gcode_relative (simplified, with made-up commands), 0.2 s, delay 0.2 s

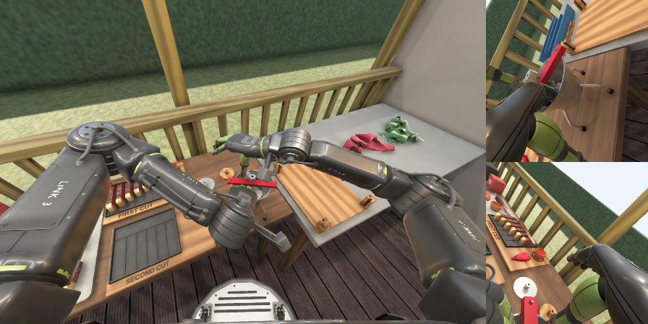R 467 35 181, 22 37 -90, 46 78 43, 96, tips 17 -12 123, 21 104 125, 4 107 125, -13 107 122, -28 103 103. L 339 -1 93, 13 20 -97, -91 40 -4, 96, tips 15 12 123, 21 -104 125, 4 -106 125, -13 -106 121, -28 -104 102. Base. Camera 102 -1 560, 69 -1 -72, -2 -100 0

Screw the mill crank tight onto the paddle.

T1 G91 G1 X-20.4 Y-21.9 Z0.0
T1 M100 (thumb) -1.1 -0.3 -0.2
T2 G91 G1 X-0.1 Y-1.1 Z-0.1
